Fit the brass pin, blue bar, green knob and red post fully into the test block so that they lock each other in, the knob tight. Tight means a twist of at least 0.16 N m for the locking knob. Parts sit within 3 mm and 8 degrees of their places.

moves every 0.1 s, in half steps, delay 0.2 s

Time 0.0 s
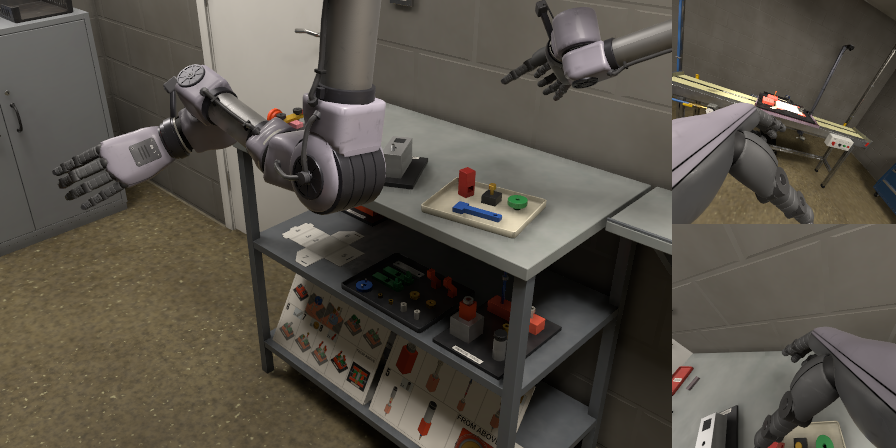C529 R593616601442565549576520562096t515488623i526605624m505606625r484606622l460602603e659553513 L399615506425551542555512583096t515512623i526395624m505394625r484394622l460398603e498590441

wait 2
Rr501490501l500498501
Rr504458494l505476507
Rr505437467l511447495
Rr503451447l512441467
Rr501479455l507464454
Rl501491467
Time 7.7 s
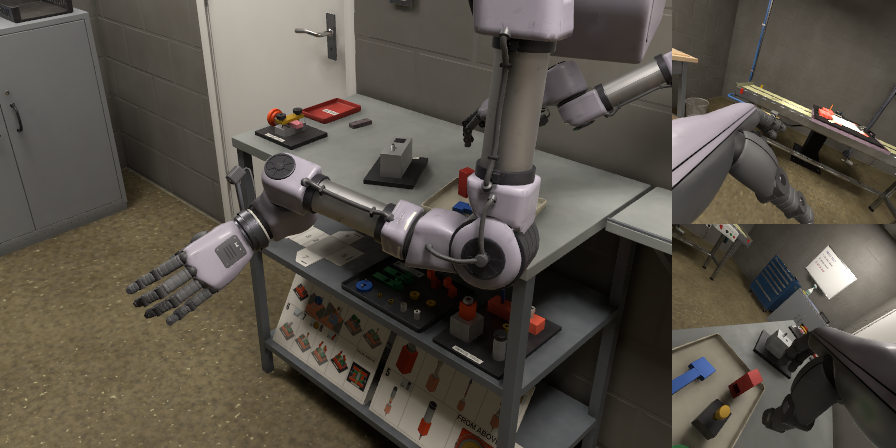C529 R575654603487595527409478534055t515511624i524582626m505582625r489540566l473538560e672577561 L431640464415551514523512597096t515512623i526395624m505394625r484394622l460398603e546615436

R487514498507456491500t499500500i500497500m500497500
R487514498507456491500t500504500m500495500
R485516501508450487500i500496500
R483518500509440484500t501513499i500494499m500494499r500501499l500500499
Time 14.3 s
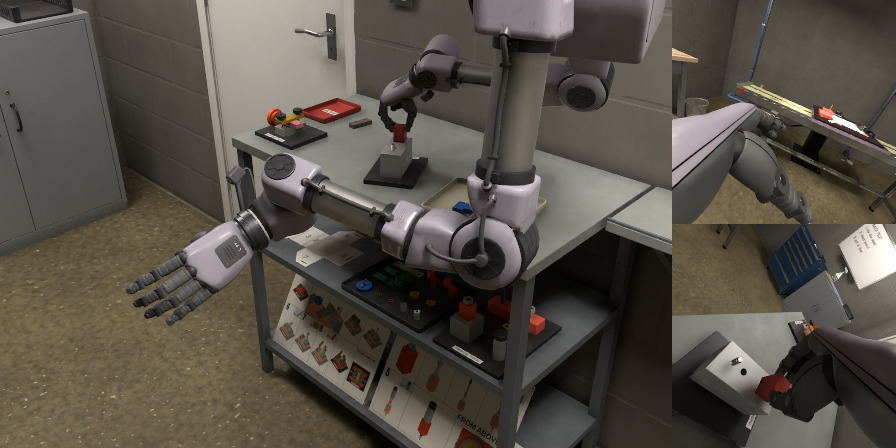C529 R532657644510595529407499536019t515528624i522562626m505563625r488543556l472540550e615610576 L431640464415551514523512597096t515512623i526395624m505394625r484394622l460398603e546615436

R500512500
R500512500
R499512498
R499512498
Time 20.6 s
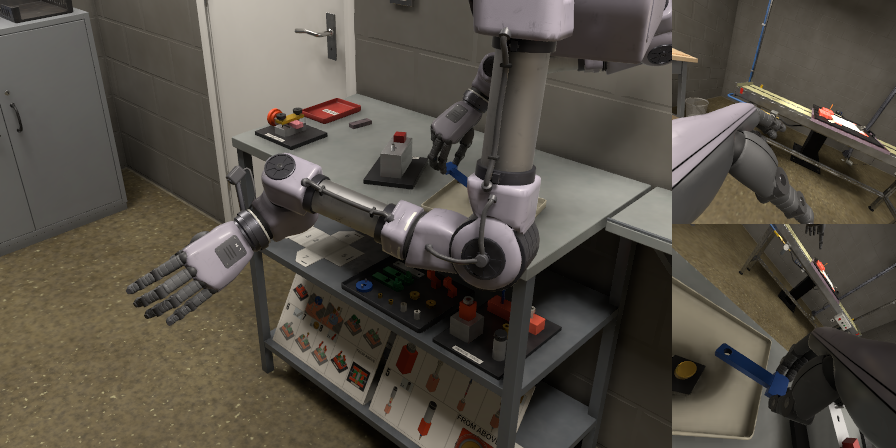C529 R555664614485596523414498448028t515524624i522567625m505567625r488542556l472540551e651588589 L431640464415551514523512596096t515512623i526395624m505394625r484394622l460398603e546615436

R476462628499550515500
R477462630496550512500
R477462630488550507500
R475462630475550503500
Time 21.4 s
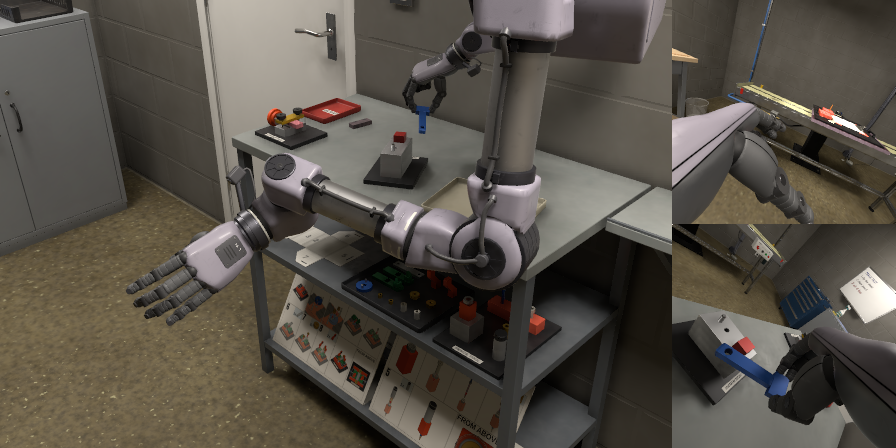C529 R546649666492599513402490517028t515524624i522567625m505567625r488543556l472540551e631585608 L431641464415551514523512597096t515512623i526395624m505394625r484394622l460398603e546615436

R488586515487514494500
R492590496
R497574491
R497554492
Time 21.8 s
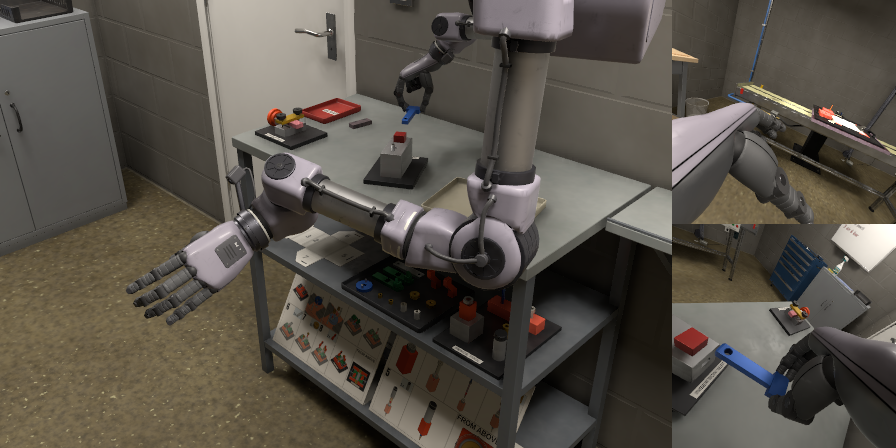C529 R543660675498600497406499534028t515524624i522567625m505567625r488543556l472540551e612593607 L430640464415551514523512597096t515512623i526395624m505394625r484394622l460398603e546615436

R499528496
Rt506540482
R500500500
hold
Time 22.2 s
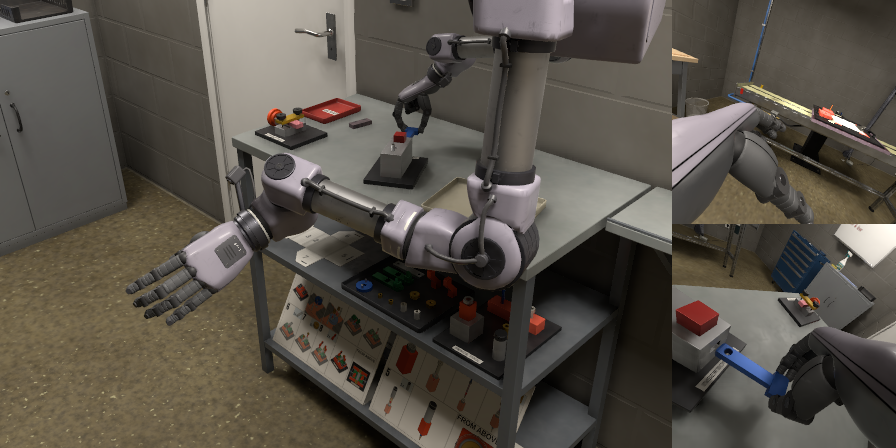C529 R542670674498600498406499534028t515524624i522567625m505567625r488543556l472540551e608595605 L431640464415551514523512597096t515512623i526395624m505394625r484394622l460398603e546615436

hold
R499500498
R499500496499498498500
R497500492
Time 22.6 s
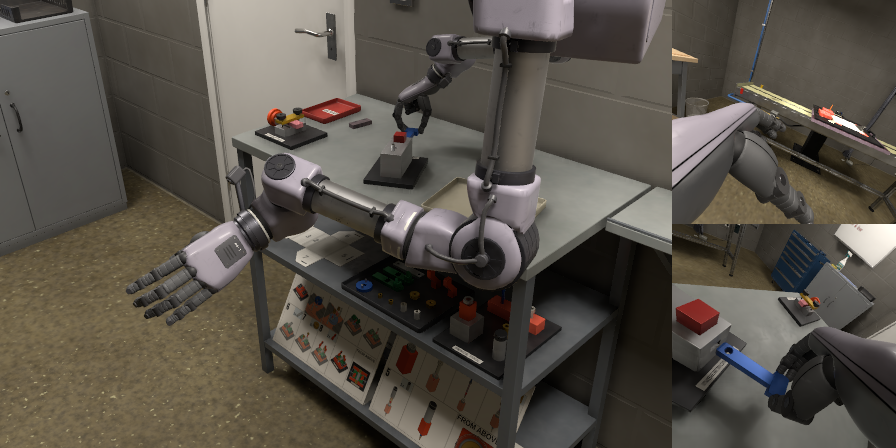C529 R542670674499600498406499534027t516525624i522567625m505567625r488543556l472540551e608595605 L431640464415551514523512597096t515512623i526395624m505394625r484394622l460398603e546615436

R494498489
R496500489
R496500489
R494498489
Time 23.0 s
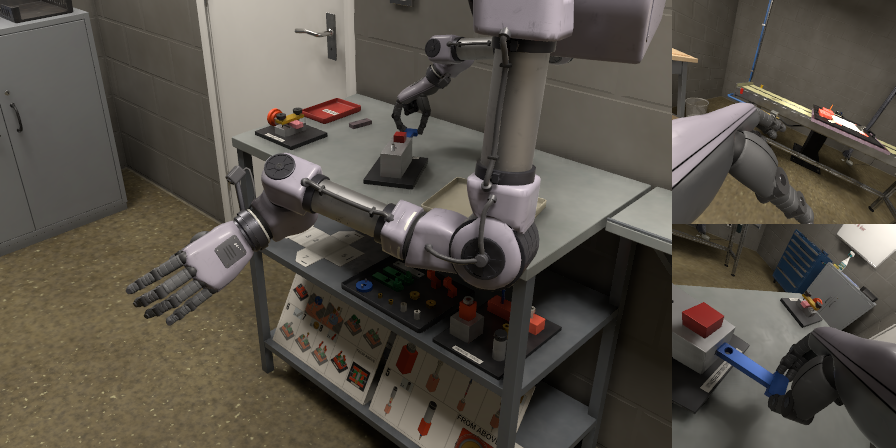C529 R542670672499600498406500533027t516524624i522567625m505567625r488543556l472540551e608596604 L431640464415551514523512597096t515512623i526395624m505394625r484394622l460398603e546615436

R496498489
R496500489
R497500491
R496500495
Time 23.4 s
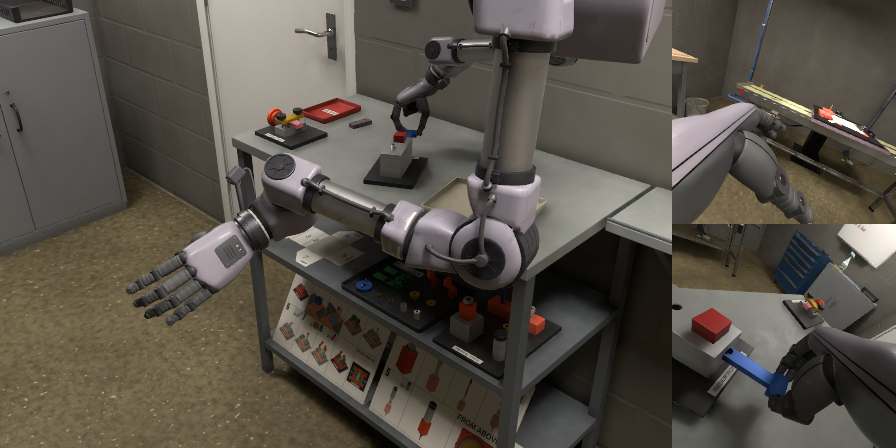C529 R541670670499600498406500533027t515524624i522567625m505567625r488543556l472540551e610596602 L431640464415551514523512597096t515512623i526395624m505394625r484394622l460398603e546615436

hold
hold
R495498487
R489498470
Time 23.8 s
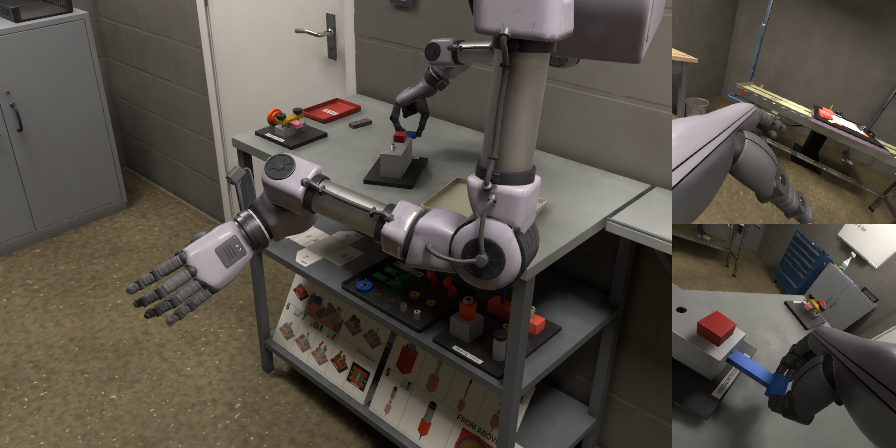C529 R540670669499600498406500533027t515524624i522567625m505567625r488543556l472540551e610597602 L431640464415551514523512597096t515512623i526395624m505394625r484394622l460398603e546615436

R486500456
R482502451
R482500449
R482500451
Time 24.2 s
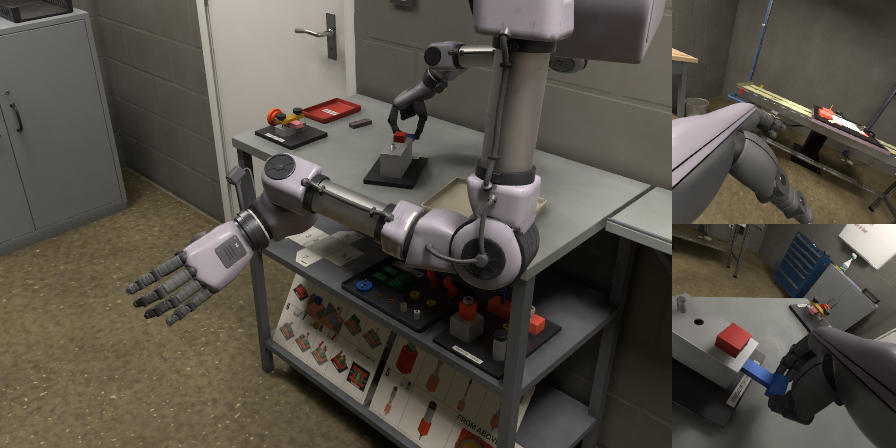C529 R538670661499600498406500533027t515524624i522567625m505567625r488543556l472540551e613600598 L431640464415551514523512597096t515512623i526395624m505394625r484394622l460398603e546615436

R487500464
R492500477
R497500491
hold
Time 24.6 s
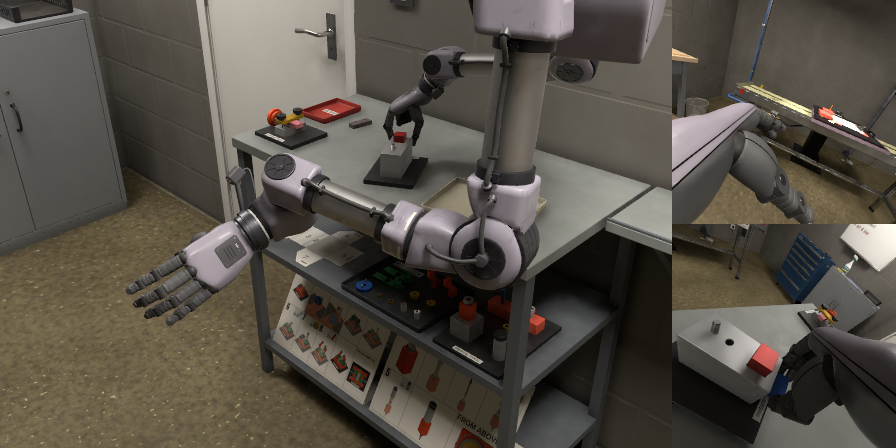C529 R535670654499600498406500533027t515524624i522567625m505567625r488543556l472540551e615602593 L431640464415551514523512597096t515512623i526395624m505394625r484394622l460398603e546615436

hold
R499500496t504531489i499483494m500484493
Rt501511498i500494499m500494499
R499498496t500499500i500501500m500500501
R499494496m500501500
R499480496
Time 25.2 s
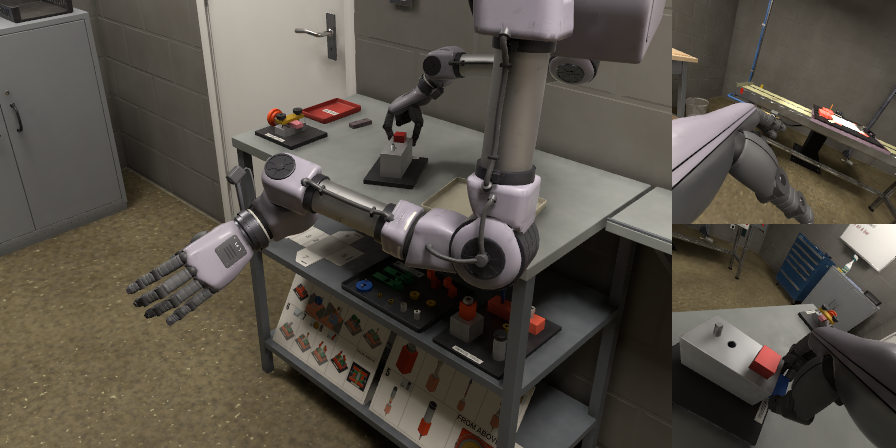C529 R535669654499600498406500533030t515523624i522568626m505568626r488543556l472540551e615602593 L431640464415551514523512597096t515512623i526395624m505394625r484394622l460398603e546615436

R501462497501500502500t501500500i500501500m500501499
R511436490506500504500t500498500i500503500m500503500
R527426473515502507500t500494500i501508500m500506500r500499503l500499502
R549450442529504515500m500506500r500498506l500499504
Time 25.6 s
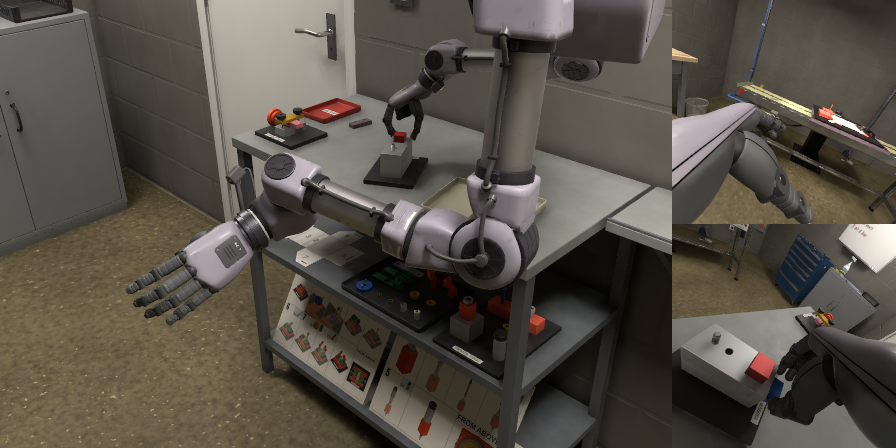C529 R536662653498600500406498534033t515522624i522569626m505570625r488543556l472540551e621600594 L430640464415551514523512597096t515512623i526395624m505394625r484394622l460398603e546615436

R568486412538506522500t500497500i500504500r500497507l500499504
R577510389533506522500t500500501r500499505l500499504
R575520390525506516500t500501500r500500504l500499504
R572524399512506509500i500499500l500499503
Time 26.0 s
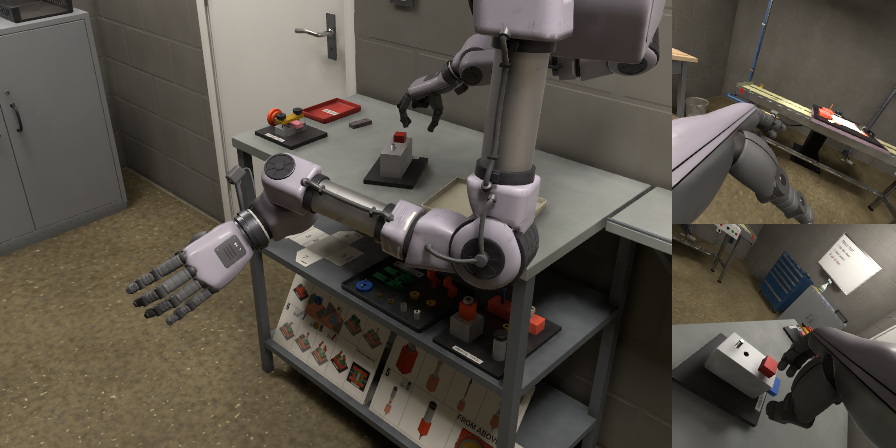C529 R548656638487597522409479535044t515517624i523576626m505576625r489540563l473539556e645597581 L431641464415551514523512596096t515512623i526395624m505394625r484394622l460398603e546615436

R574526399501506502500r500500502l500499502
R574524399492506496500
R573524401485506493500
R572522406474506486500
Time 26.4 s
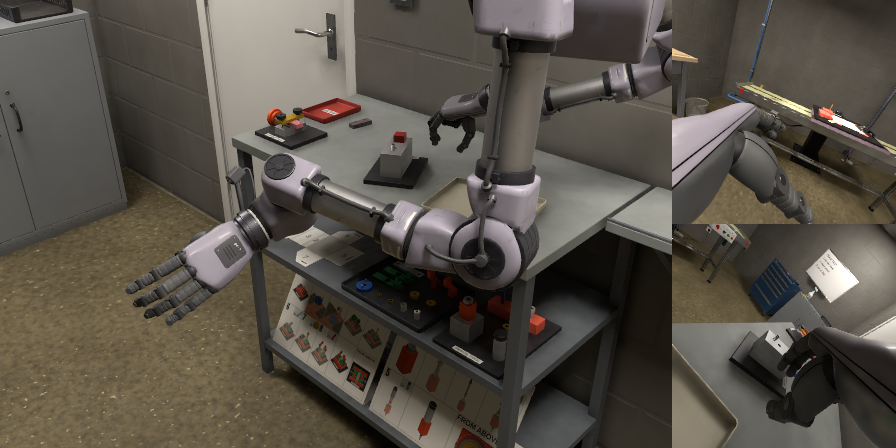C529 R564661615486596525411477539042t515518624i523575626m505576625r489540566l473538559e659593561 L431640464415551514523512596096t515512623i526395624m505394625r484394622l460398603e546615436

R570522411466504483500
R556518426466504483500
R540512447474504486500
R521506471484502491500
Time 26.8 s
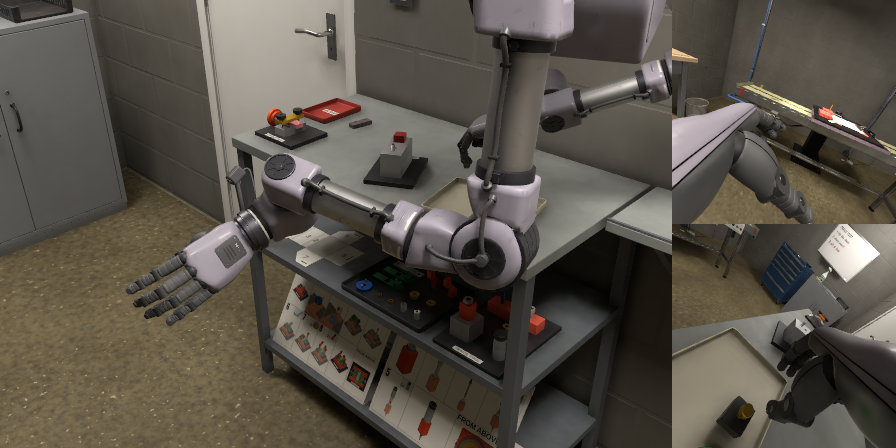C529 R576665598496600507411493545042t515518624i523575626m505576625r489540566l473538559e666587551 L431641464415551514523512597096t515512623i526395624m505394625r484394622l460398603e546615436

R507502489492500496500
hold
hold
R501518502t500501500i500497500m500498500
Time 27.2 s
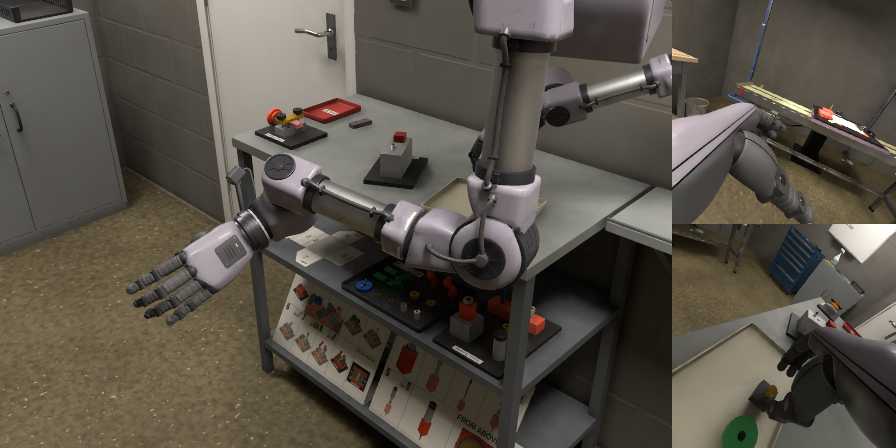C529 R579665594500600500411500546042t515518624i523575626m505576625r489540566l473538559e668585551 L431640464415551514523512597096t515512623i526395624m505394625r484394622l460398603e546615436

R501534502t500505500i499494500m500495500
R500534500i499494500m500495500
R499524498t500504500i499494500m500495500
R500512500t500504500i499494500m500495500
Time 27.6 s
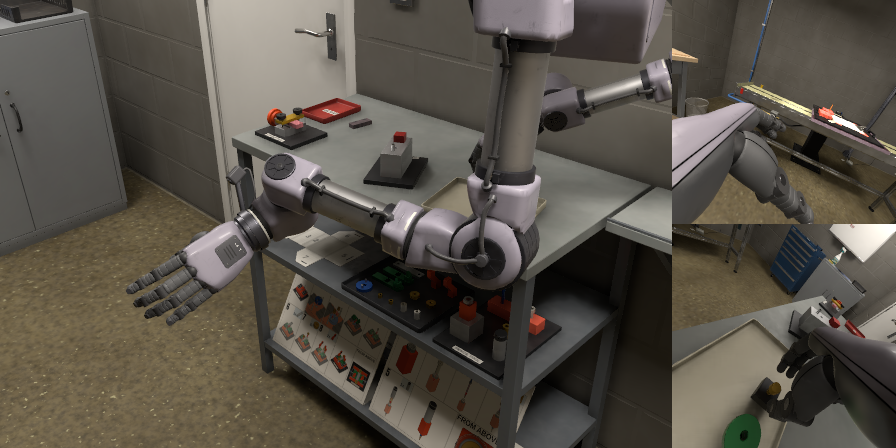C529 R579671594500600500411500546033t515522624i522569626m505571625r489540566l473538559e665588549 L430640464415551514523512597096t515512623i526395624m505394625r484394622l460398603e546615436

Rt500504500i499494500m500495500
Rt500504500i499493500m500495500
Rt500504500i499493500m500495500
Rt500504500i499493500m500495500
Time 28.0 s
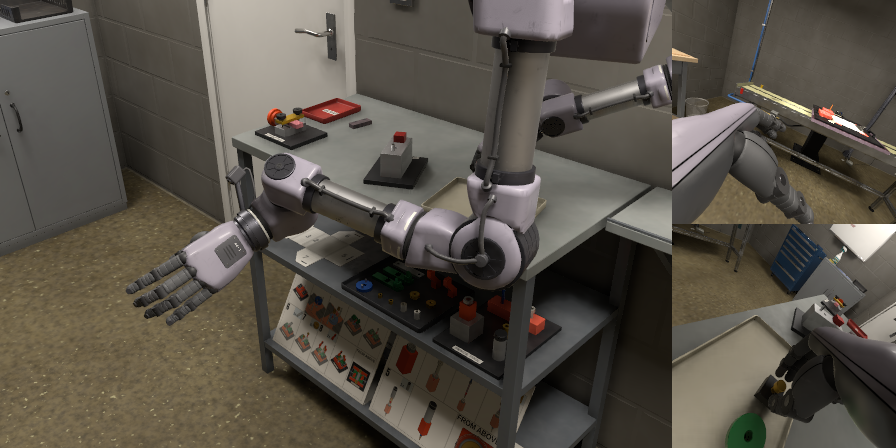C529 R579672594500600500411500546023t515526624i522562626m505565625r489540566l473538559e665589548 L431640464415551514523512597096t515512623i526395624m505394625r484394622l460398603e546615436

Rt500504500i499493499m500494500
Rt500504500i499493499m500494500
Rt499500500i500498499m500494500
Rt500499500m500494500
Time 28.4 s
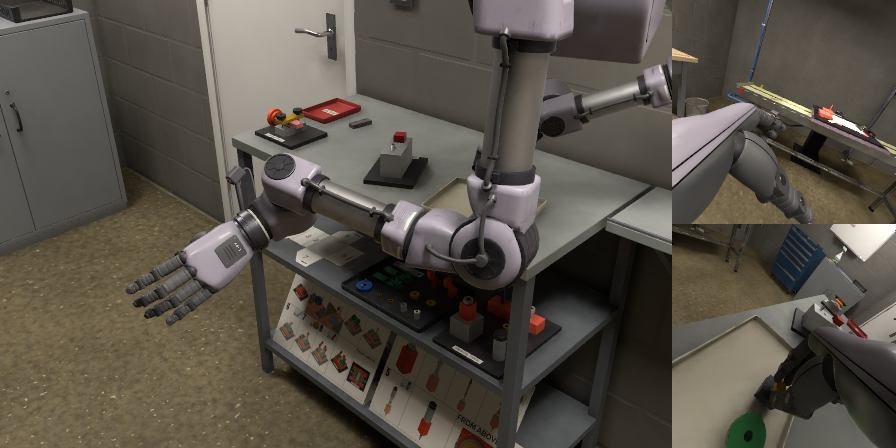C529 R579672594500600500411500546011t515530625i521555626m505557626r489540566l473538559e665589548 L430640464415551514523512597096t515512623i526395624m505394625r484394622l460398603e546615436

Rt500503499i500498499m500499499
Rt501511498i500494499m500497498r500500499
Rt502517495i499492497m500495496r500500497l500500497
Ri499492497m500493496
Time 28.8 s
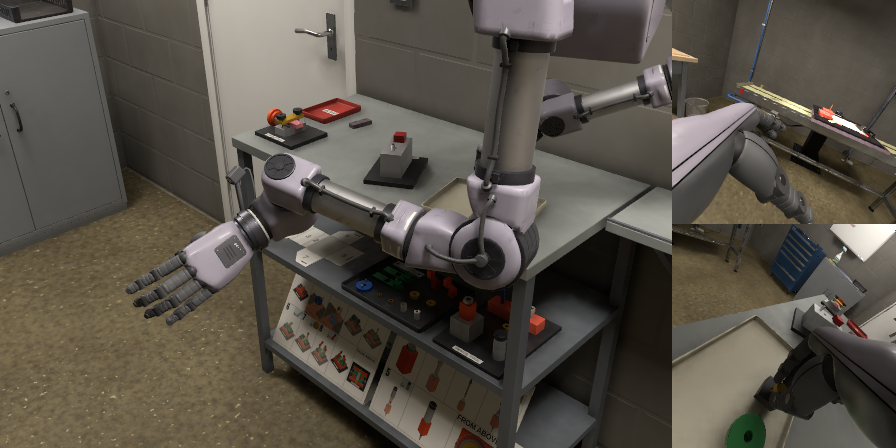C529 R579672594500600500411500546010t515530624i521554625m505556626r489540566l473538559e665589548 L431640464415551514523512597096t515512623i526395624m505394625r484394622l460398603e546615436

Rt502515495i499491497m500492496r500500497
Rr500500497l500500498
Rt501515496l500500498
Rr500500497l500500498
